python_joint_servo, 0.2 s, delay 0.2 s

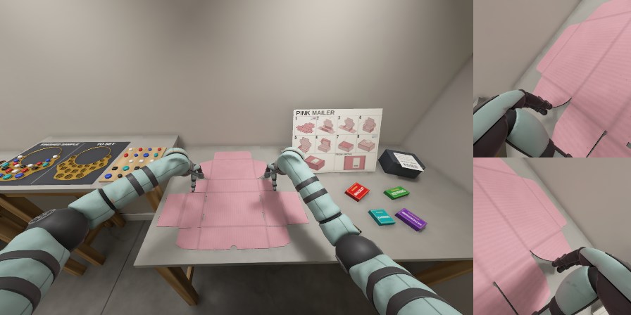R joints 53 20 -14 74 49 -93 43, 652 -164 30, -6 -1 -100, 99 14 -6, 81, tips 13 -10 103, 18 89 104, 3 90 105. L joints 67 40 -52 76 68 -75 61, 650 160 32, -6 1 -100, -99 14 6, 81, tips 13 10 103, 18 -89 104, 3 -90 105. Torso joints 210. Base. Camera 174 -2 544, 78 -2 -62, -2 -100 0
right.servo_j([0.932, 0.342, -0.248, 1.292, 0.860, -1.629, 0.755])
right.gripper.move(0.081)
right.move_thumb(0.013, -0.010, 0.103)
right.move_index(0.018, 0.089, 0.104)
right.move_middle(0.003, 0.090, 0.105)
left.servo_j([1.163, 0.705, -0.916, 1.324, 1.179, -1.317, 1.065])
left.gripper.move(0.081)
left.move_thumb(0.013, 0.010, 0.103)
left.move_index(0.018, -0.089, 0.104)
left.move_middle(0.003, -0.090, 0.105)
torso.move(0.210)
base.move(0.000, 0.000, 0.000)

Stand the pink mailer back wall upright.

right.servo_j([0.914, 0.336, -0.263, 1.273, 0.834, -1.579, 0.738])
left.servo_j([1.146, 0.695, -0.921, 1.312, 1.155, -1.290, 1.056])
